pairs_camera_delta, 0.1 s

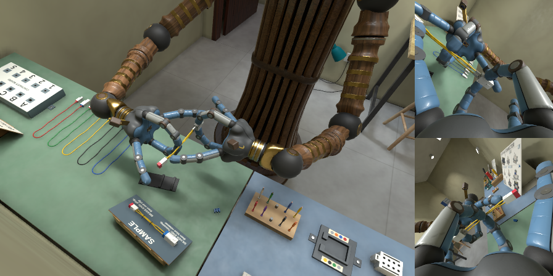R -74 21 699, 86 43 -29, -6 64 77, 0, tips 0 -8 163, 135 0 167, 0 9 163, -140 0 161. L -35 -42 755, -89 -39 25, 7 -64 -77, 13, tips 0 16 161, 140 0 161, 0 -17 161, -128 0 172. Base. Camera 1577, 6 -63 -77

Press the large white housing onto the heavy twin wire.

R: position x=+0 y=+0 z=+0 thumb thumb_x=+0 thumb_y=+4 thumb_z=-4 index index_x=+0 index_y=+0 index_z=+0 middle middle_x=+0 middle_y=-8 middle_z=-6 ring ring_x=-1 ring_y=+0 ring_z=-1 | L: position x=-1 y=+2 z=-2 grip=-13 thumb thumb_x=+0 thumb_y=-12 thumb_z=-10 index index_x=+0 index_y=+0 index_z=+0 middle middle_x=+0 middle_y=+20 middle_z=-15 ring ring_x=-2 ring_y=+0 ring_z=-1 | base forward=+0 left=+0 turn_left=+0.0
